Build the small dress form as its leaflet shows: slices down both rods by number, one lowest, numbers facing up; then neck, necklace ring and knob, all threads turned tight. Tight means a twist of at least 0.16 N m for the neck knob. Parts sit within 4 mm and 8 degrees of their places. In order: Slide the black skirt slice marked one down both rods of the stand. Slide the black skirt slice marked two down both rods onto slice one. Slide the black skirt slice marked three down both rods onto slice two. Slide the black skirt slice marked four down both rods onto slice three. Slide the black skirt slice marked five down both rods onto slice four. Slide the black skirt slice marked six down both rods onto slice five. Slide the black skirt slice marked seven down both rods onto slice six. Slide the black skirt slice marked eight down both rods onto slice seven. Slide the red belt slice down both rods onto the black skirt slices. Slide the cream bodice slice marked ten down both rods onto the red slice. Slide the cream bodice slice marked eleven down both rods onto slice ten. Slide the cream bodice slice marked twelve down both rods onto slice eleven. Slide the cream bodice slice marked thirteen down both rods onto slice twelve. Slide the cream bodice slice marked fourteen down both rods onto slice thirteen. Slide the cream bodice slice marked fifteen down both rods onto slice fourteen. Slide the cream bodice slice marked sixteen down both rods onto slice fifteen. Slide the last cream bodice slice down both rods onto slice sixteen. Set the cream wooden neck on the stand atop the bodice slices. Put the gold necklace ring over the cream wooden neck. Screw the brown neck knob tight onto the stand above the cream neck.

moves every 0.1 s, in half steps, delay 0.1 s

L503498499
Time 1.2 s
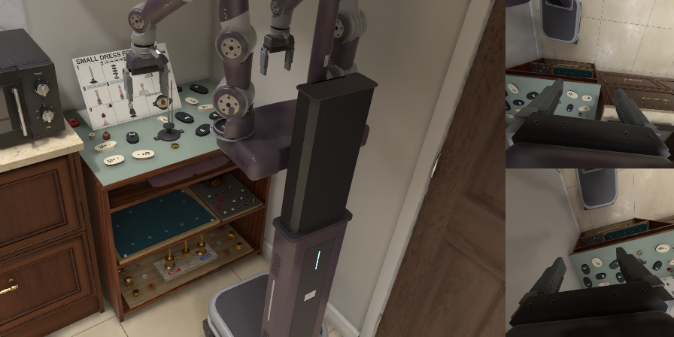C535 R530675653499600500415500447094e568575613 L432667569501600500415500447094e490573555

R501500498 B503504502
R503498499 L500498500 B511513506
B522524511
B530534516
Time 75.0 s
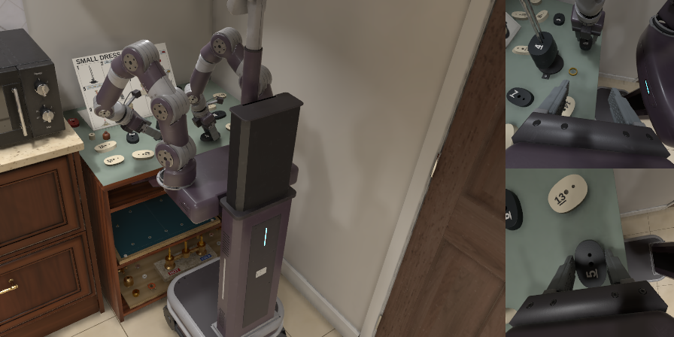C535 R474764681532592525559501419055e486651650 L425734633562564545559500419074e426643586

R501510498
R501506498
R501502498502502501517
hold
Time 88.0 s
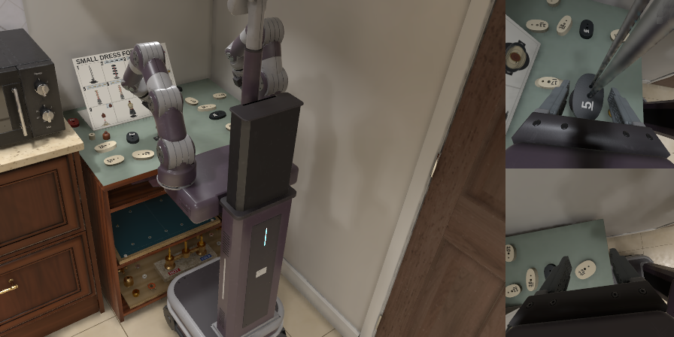C535 R513728705533591524559500419072e521636641 L431742684555574539560499420072e426654615

L479458443498496503500
L511470430495496504500
L548484428494496505500
L580496459494496505500
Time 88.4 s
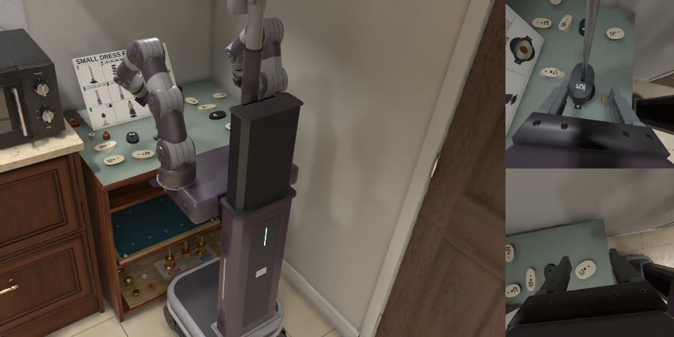C535 R513728705533591524559500419072e521636641 L428734673552575540562499421072e428647605

L599502496
L603506527497498500500
L601506546499498502500
L593506560
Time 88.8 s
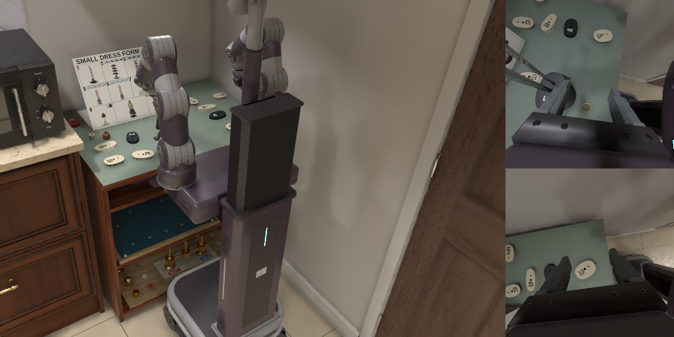C535 R513727705533591524559500419072e521636641 L446734671549578539564498423072e439643601

L584506571503500500500
L576508582504498498500
L567510587504498498500
L560514592507498498500
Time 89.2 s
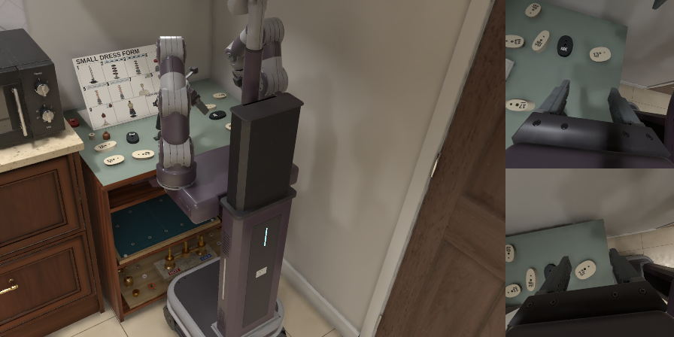C535 R513728705533591524559500419072e521636641 L464736686548578540565499424072e445646610

L554516597508498496500
L545518598509500495500
L537524599508500493500
L523532601509500492500
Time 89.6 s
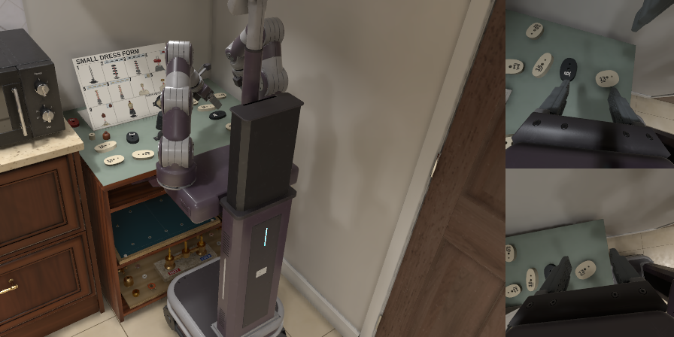C535 R513728705533591524559500419072e521636641 L475740706549576542565501424072e449656625

L512538593510500490500
L502532565
L499524537505498494500
L497534523
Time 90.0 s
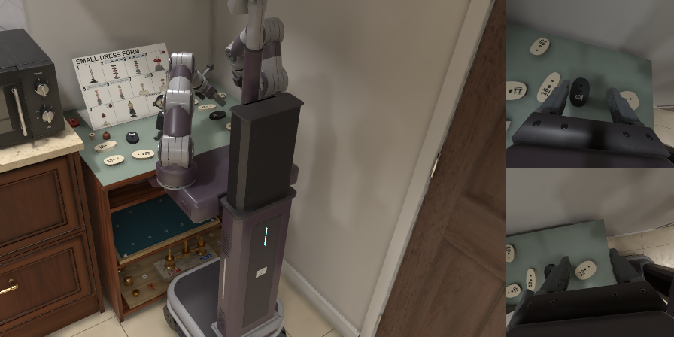C535 R513728706533591524559500419072e521636641 L479748725553572545564500424072e450672639

L497548520504500495500
L497536513
hold
hold
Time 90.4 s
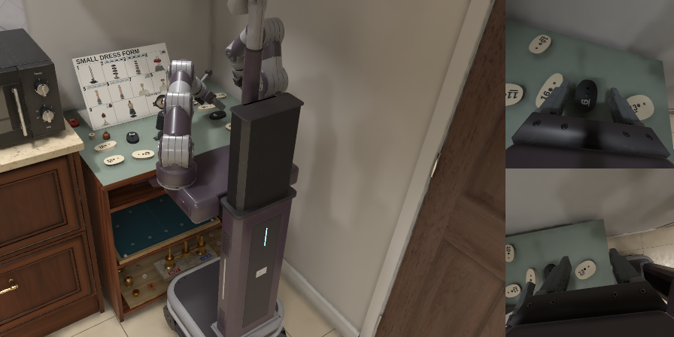C535 R513728705533591524559500419072e521636641 L478756730555570546564499424072e448680643

L500498497
hold
hold
hold
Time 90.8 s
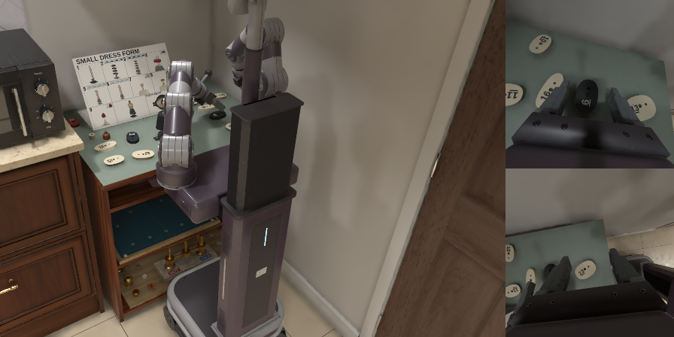C535 R513728705533591524559500419072e521636641 L478756730555570546565500424072e448681643

hold
hold
hold
L500496497
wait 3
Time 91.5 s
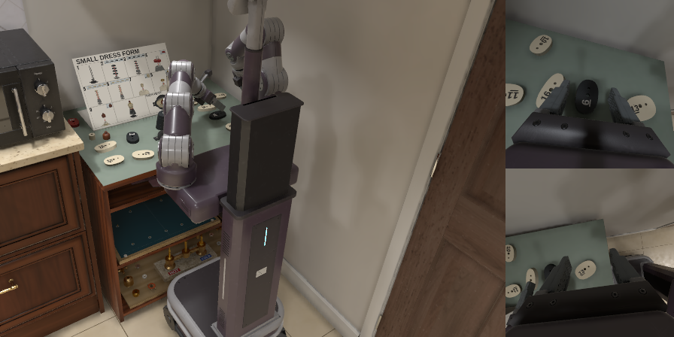C535 R513728705533591524559500419072e521636641 L478756730555570546565500424072e448681643

L503516500
L508532503
L511540506502502501500
L509540505
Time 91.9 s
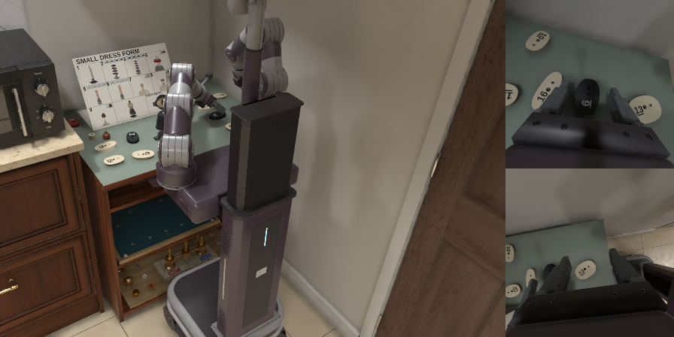C535 R513728705533591524559500419072e521636641 L479761731555570546565500424072e449683644

L506532502
L501518498
L500508497
hold
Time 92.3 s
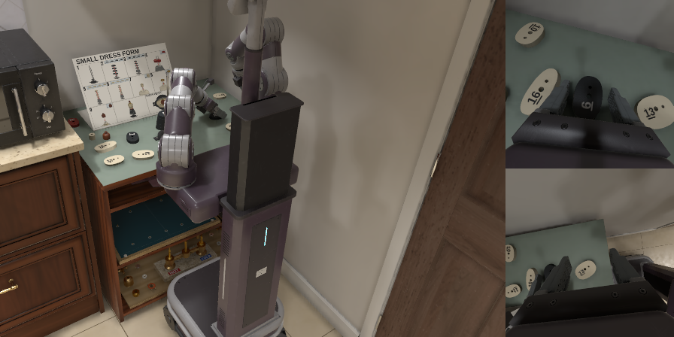C535 R513728705533591524559500419072e521636641 L480767731555570546564500423072e450689646

hold
L498496499500500500460
L498496499500500500460
L500498497500500500460
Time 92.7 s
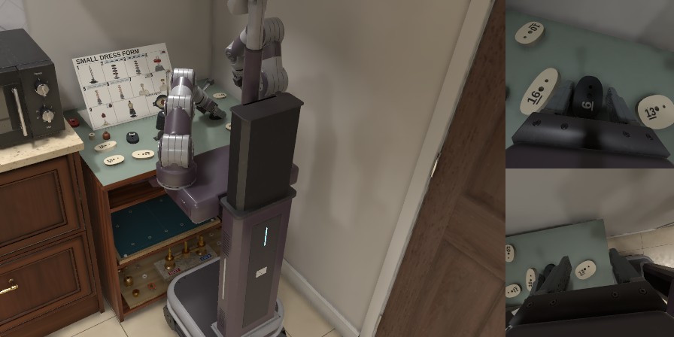C535 R513728705533591524559500419072e521636641 L480767732555570546564500423053e449689647

L500498497500500500490
L500498497500500500490
L500498497500500500490
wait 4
L500478497
L500454497
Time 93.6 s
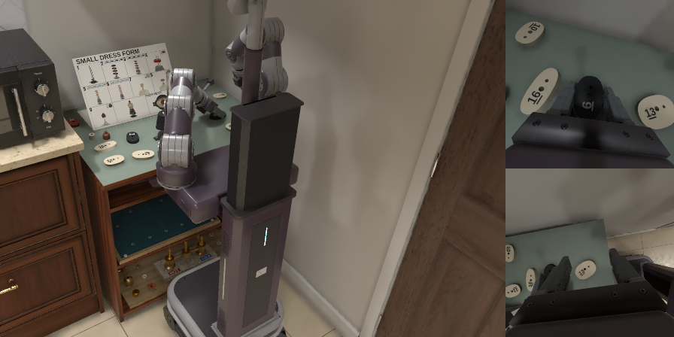C535 R513728705533591524559500419072e521636641 L480767731555570546564500423052e449689647

L498432493
L495418486500502500500
L487408477499504502500
L476402472
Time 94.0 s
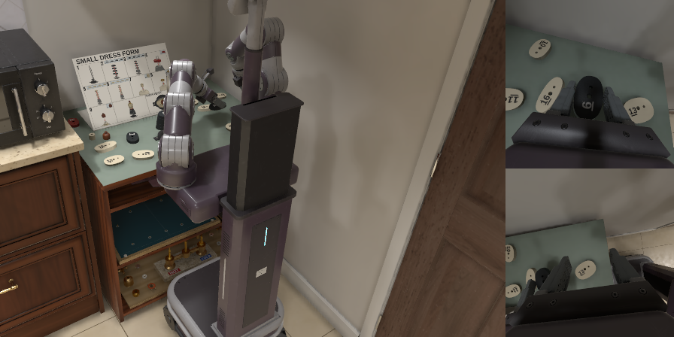C535 R513728705533591524559500419072e521636641 L479752730555570546564500423052e449680643

L469400465499504502500
L461404462499504502500
L456408458499504502500
L452410455
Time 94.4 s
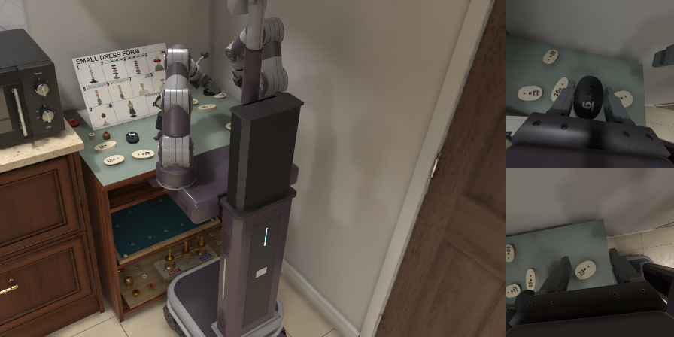C535 R513728705533591524559500419072e521636641 L472732723555570545562501422052e446666635

L448414452498504499500
L447416451
L445416447
L446420445500502500500
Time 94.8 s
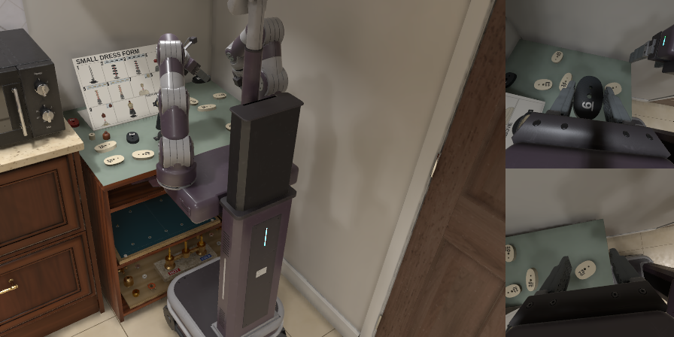C535 R513728705533591524559500419072e521636641 L461714714556570544561501421052e442655624

L446422443
L444424441500502500500
L441426439500502500500
L439434438
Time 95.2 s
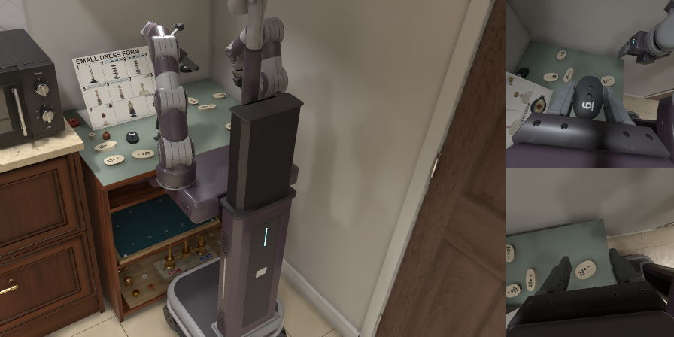C535 R513728705533591524559500419072e521636641 L449697702557570544560501420052e438647613

L433446433500502500500
L434462431
L449480448
L467498467
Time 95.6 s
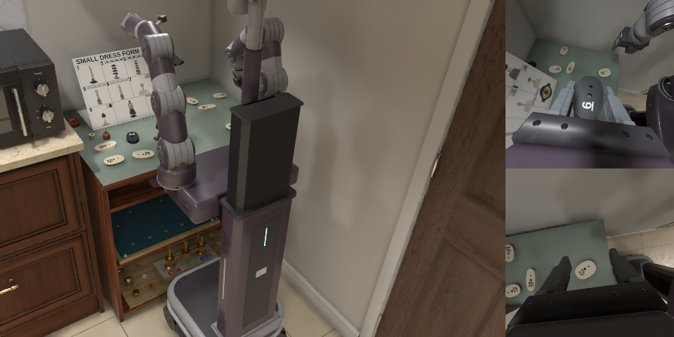C535 R513728705533591524559500419072e521636641 L436687689557569544560502420052e435643603

L479524481497502500500
L482542484497500500500
L489532489
hold
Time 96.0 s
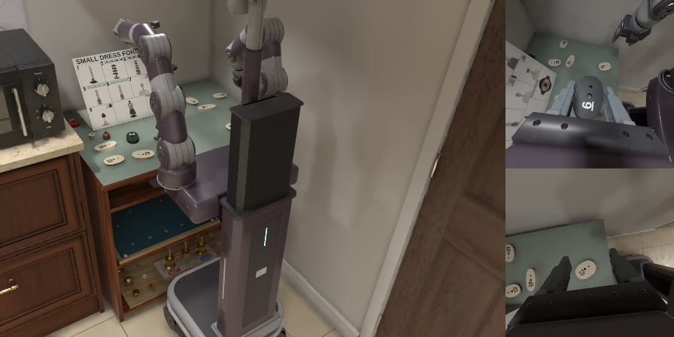C535 R513728705533591524559500419072e521636641 L431693685558570543560500420052e433643602

hold
hold
hold
hold
hold
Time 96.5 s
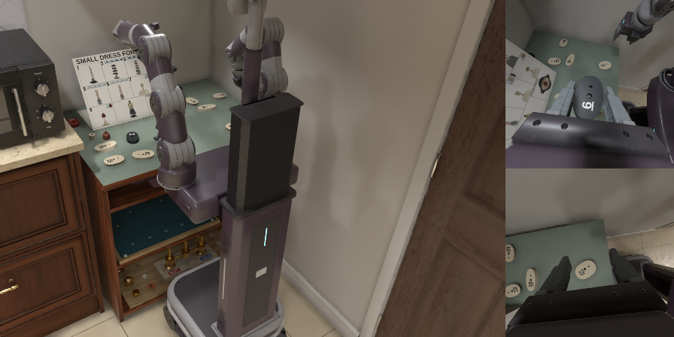C535 R513728705533591524559500419072e521636641 L431693685557570543560500420052e433643602

L504498498
L504498498503500500500
L504502498
L501506498
L500510497
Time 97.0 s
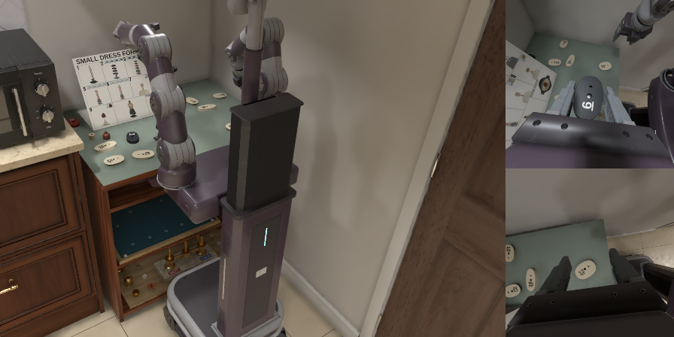C535 R513728705533591524559500419072e521636641 L431694685557569544560501420052e433642601

L500512497
L501508498
hold
hold
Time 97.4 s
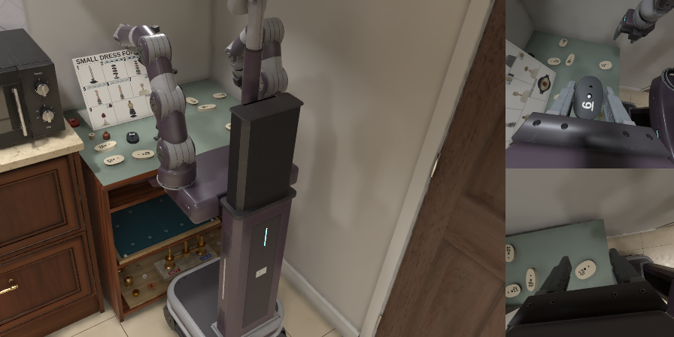C535 R513728705533591524559500419072e521636641 L431696685557569543560501420052e433643602

hold
L500510497
L500524497
L500534497
L500540497
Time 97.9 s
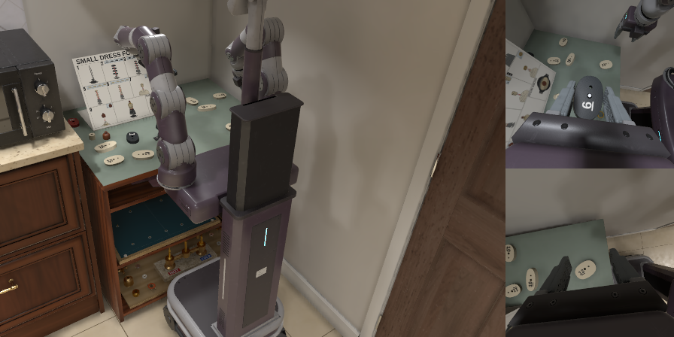C535 R513728705533591524559500419072e521636641 L431699685557569544560501420052e433643602

L500548497
L500558497
L500564497
L500570497
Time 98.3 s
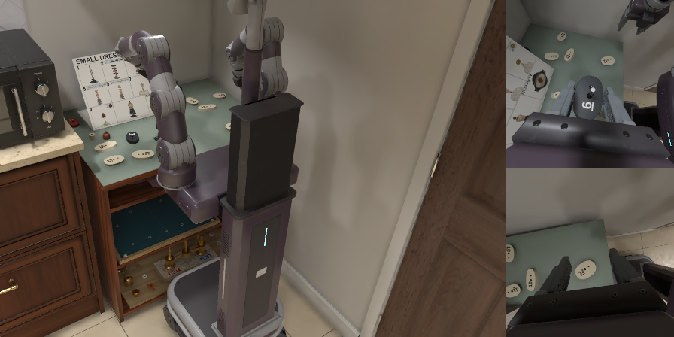C535 R513728705533591524559500419072e521636641 L431709685558569543559501420052e431645604

L500572497
L500574497
L500574497
L498570499
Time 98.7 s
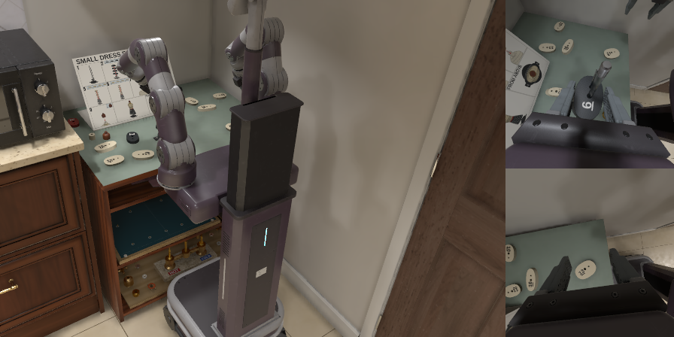C535 R513728705533591524559500419072e521636641 L431725685558569543559501419052e428649609

L498556499
L498538499
L498520499
L498508499500500500517
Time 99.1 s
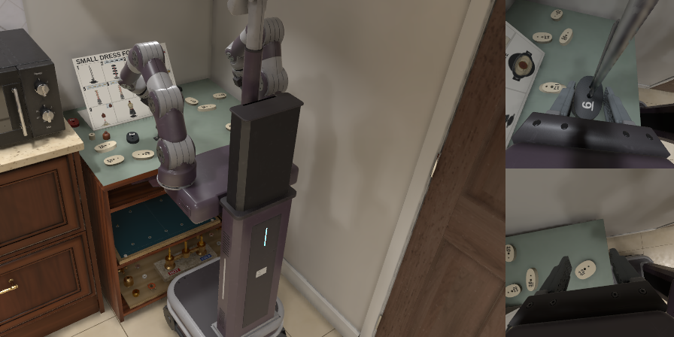C535 R513728705533591524559500419072e521636641 L431738685558569543560501420052e426654614

L498502499
hold
hold
hold
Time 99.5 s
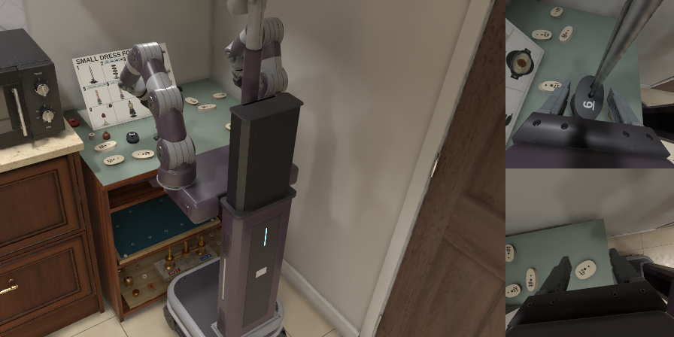C535 R513728705533591524559500419072e521636641 L431739685558569543559501420069e425655614

hold
L501498498
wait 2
R482500491502494501500 L490484490
R458500482503488500500 L477470477
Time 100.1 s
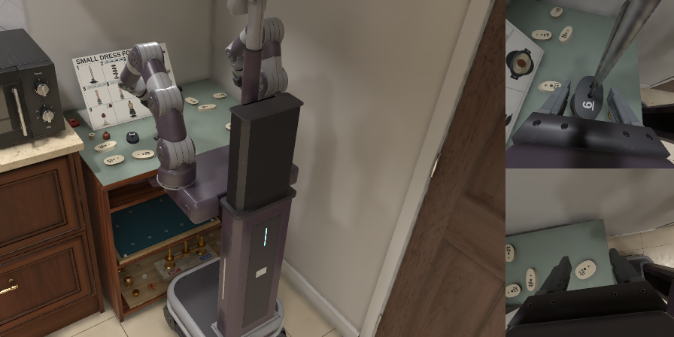C535 R513728705533591524559500420072e521636641 L431739685558569543559501420069e425655614

R437500474504482498500 L464460462500498500500
R423502468504476501500 L456460448500494500500
R408504462504472501500 L452472428500490500500
R401504458504470501500 L455486412498488499500
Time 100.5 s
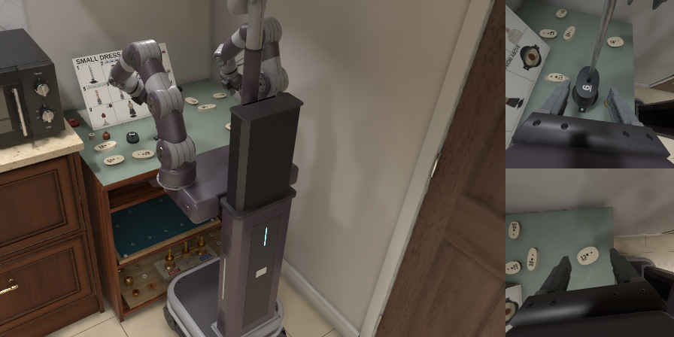C535 R498728700529590532571502429072e519636639 L423731676556569546562501422069e424650607

R395504456507468501500 L456496403498484499500
R394506453507466501500 L459502400498484499500
R396506452506466502500 L463506398496484499500
R397506453506468502497 L467508399496482499500
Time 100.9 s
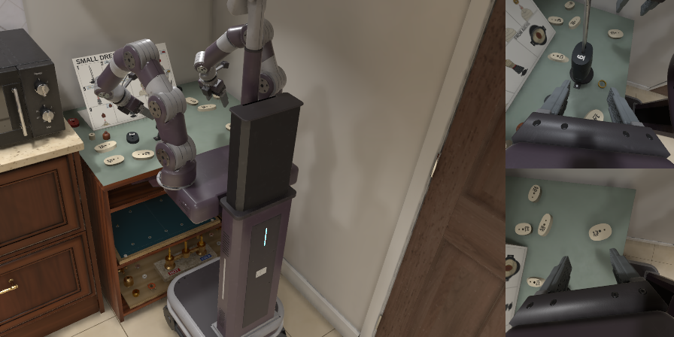C535 R476729690522588543585504448072e512637638 L413730655551568552571500430069e424645594

R397506453508468503500 L470510398497482500500
R397508450508468503500 L469510397497482500500
R395510449508468503500 L470512395497482500500
R397510450509468502500 L473512398497480500500
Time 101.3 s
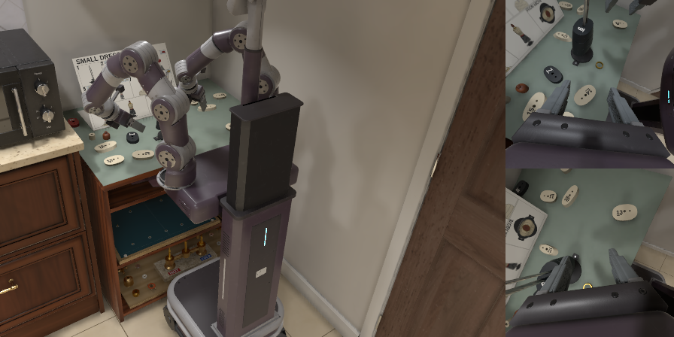C535 R454731680510585552595507469069e502640635 L406732634544568558581499441069e425643583

R396512455509468502500 L475512399497480500500
R396516457509468502500 L476512398497480500500
R395522462510470500500 L479512397497480500500
R393526468513470500500 L480512401496480502500
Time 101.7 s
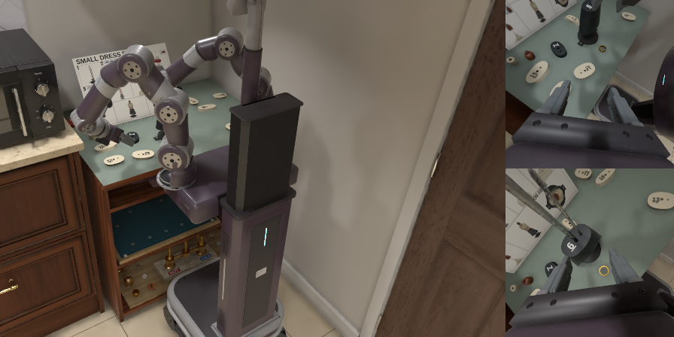C535 R431734670498581558599508492069e489645632 L400735612534568565589499454069e425642574

R393532478513468500500 L488510427496486502500
R395536489513468500500 L493506454497492500500
R397540509514470498500 L493504454497492500500
R406544526515474497500 L492506445499490502500
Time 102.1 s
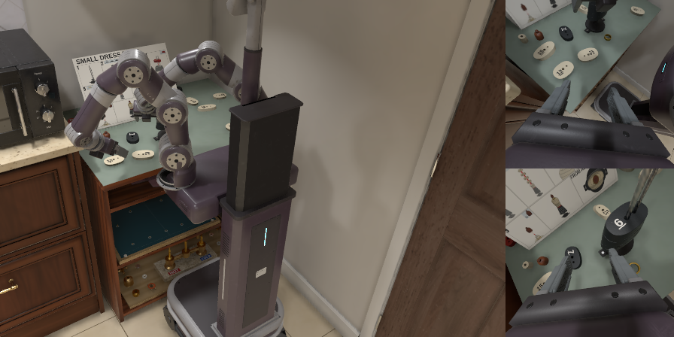C535 R408741666487575564599505514069e474656628 L397736597527569567593500463069e425643567

R434536527512480497500 L495504461499492502500
R462526519508486499500
R476534514507490501500
R479546514504492501500
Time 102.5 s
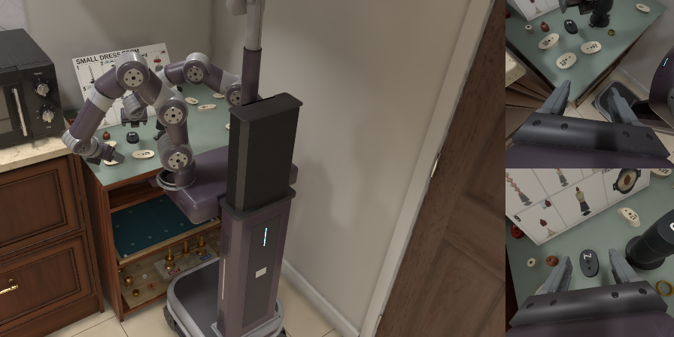C535 R395748671481571568597501526069e464668629 L396737591523569568595500468069e424643563

R487534510
hold
hold
hold
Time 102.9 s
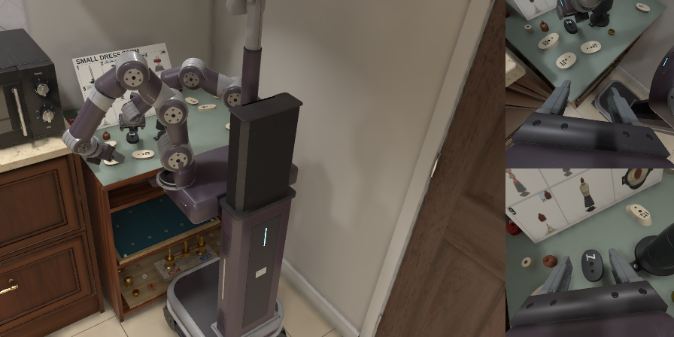C535 R393754672479570569596500529069e460673630 L395737591523570568595500468069e424643563

hold
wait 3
R504498501 L504498501
hold
L503500502
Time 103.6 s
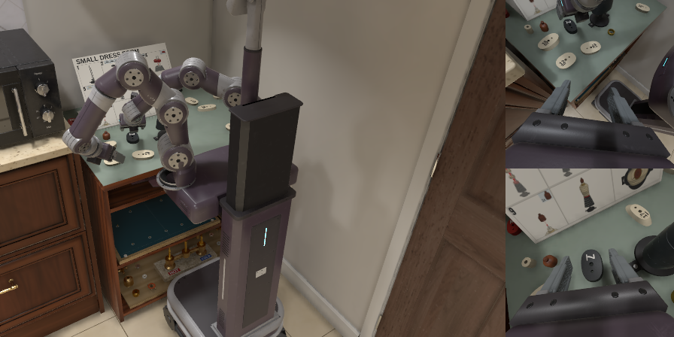C535 R393754672479570569596500529069e460673630 L396737591523570568595500468069e425643563

R502498501
L503498500
R502500501
R502514504
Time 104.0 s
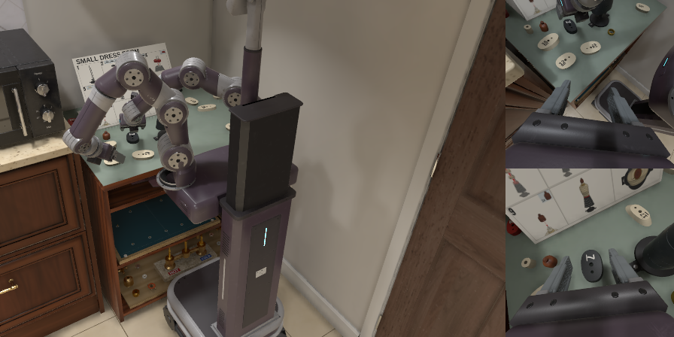C535 R393754673479570569596500529069e460673630 L396737591523570568595500468069e425643564

R499532507501502498500
R498540509
R498540509
R501530506
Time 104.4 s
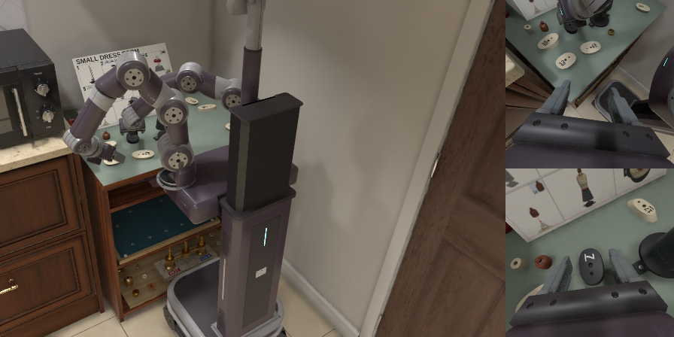C535 R392761674481569569596499528069e458678631 L396737591523570568595500468069e425643564

R502520501
R501508498
hold
hold
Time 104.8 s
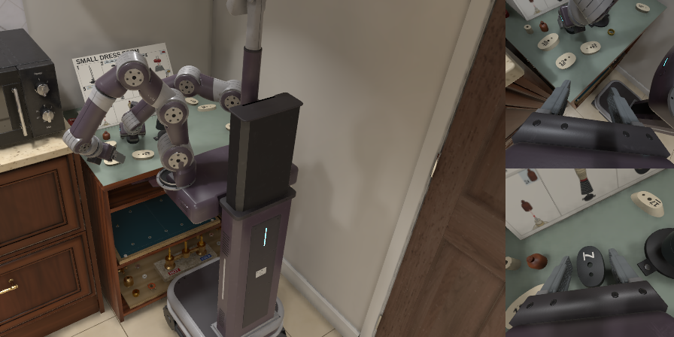C535 R392765675480569569596499528069e456681631 L396737591523570568595500468069e425643564

R503498500499500502460
R503498500499500502460
R503498500500500500460
R503500500500500500490
R503500500500500500490
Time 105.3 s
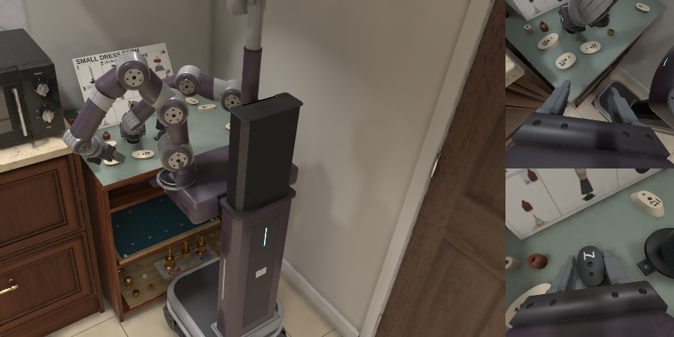C535 R392765675480570569596500528049e457681632 L396737591523570568595500468069e425643564

R503500500500500500490
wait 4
R503478500
R503454500
R504430498502490501500
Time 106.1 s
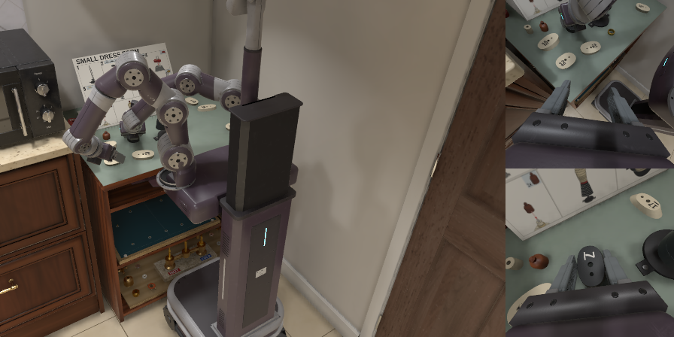C535 R392762675480570569596500528049e457680631 L396737591523570568595500468069e425643564

R510418497503478502500
R514412495503468502500
R516414492503464502500
R519416492503462502500
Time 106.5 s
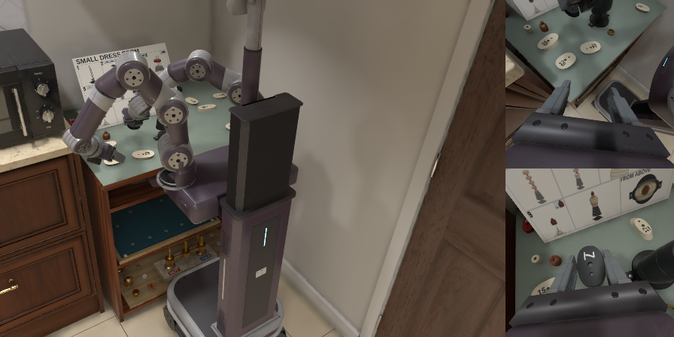C535 R394745674466567566589501545049e466666632 L396737591523570568595500468069e425643564

R521422493503462502500
R522426492503462502500
R523428490503462502500
R523430490505462504500
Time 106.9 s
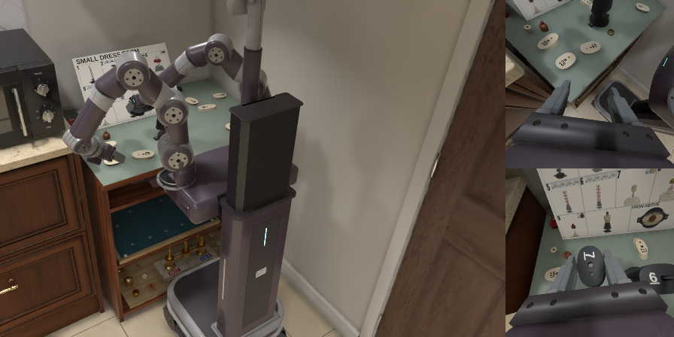C535 R398729672448565556573501568049e481651633 L396737591523570568595500468069e424643564

R523432490504462505500
R522434492502462504500
R523438493503460502500
R524440496503460502500
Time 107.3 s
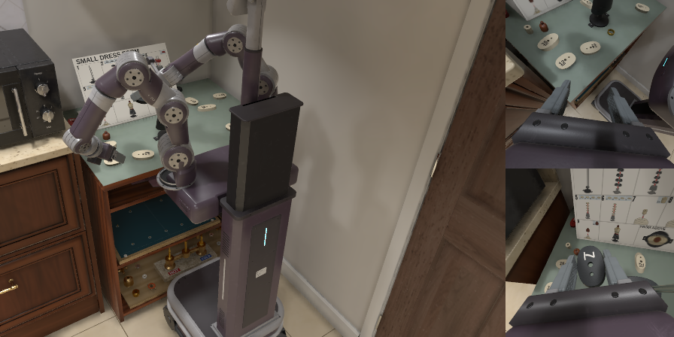C535 R402715670432561540551500586049e497643634 L396737591523570568595500468069e424643564

R521442499502462504500
R518446506502462504500
R517450511502460501500
R516456515501460498500
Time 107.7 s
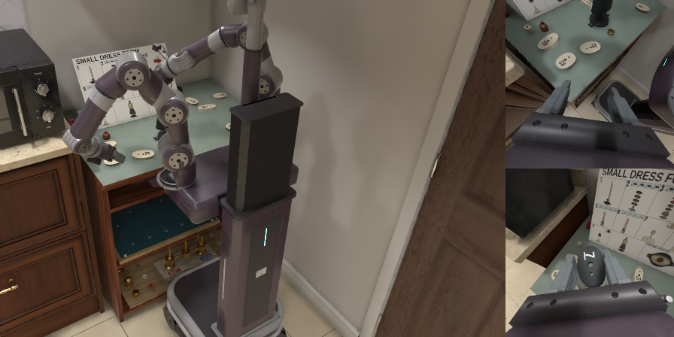C535 R406703670422558521524498597049e508637635 L396737591523570568595500468069e424643563

R517460521500460497500
R519462525501462496500
R520464526501462496500
R526466525499460494500
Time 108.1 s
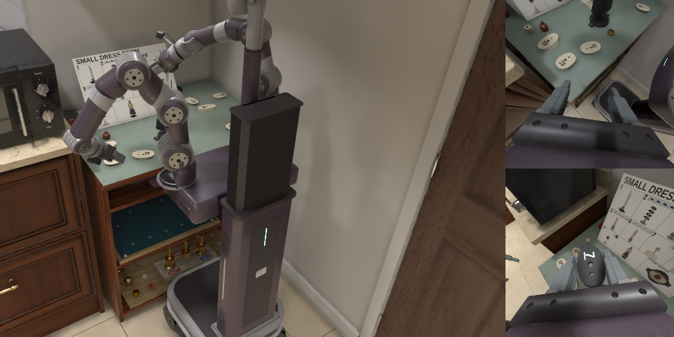C535 R410694674421561499495496600049e511637638 L396737591523570568595500468069e424643563

R529468525499460494500
R534472524499462494500
R541476522499462494500
R547480521501462493500
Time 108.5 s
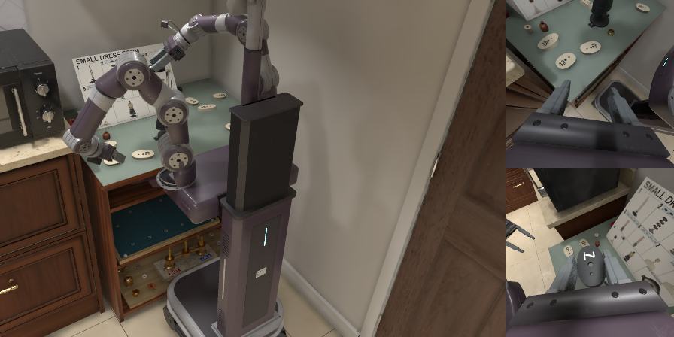C535 R417688679427565477467497594049e509638645 L396737591523570568595500468069e424643563

R546486518501462493500
R536494515499472494500
R523504510500484497500
R516522505498488499500
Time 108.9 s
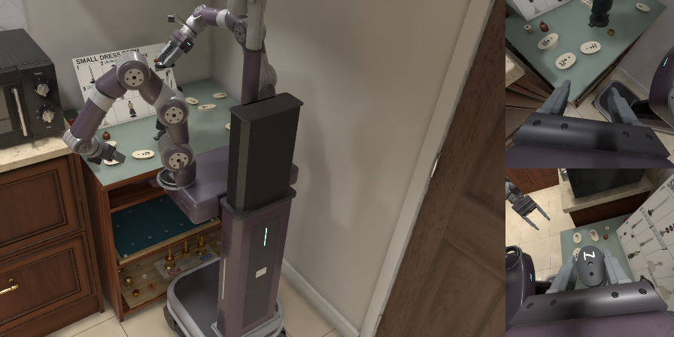C535 R425687682437568462446498584049e506641653 L396737591523570568595500468069e424643563

R515538504500490497500
R510530503
R504510501500498500500
hold
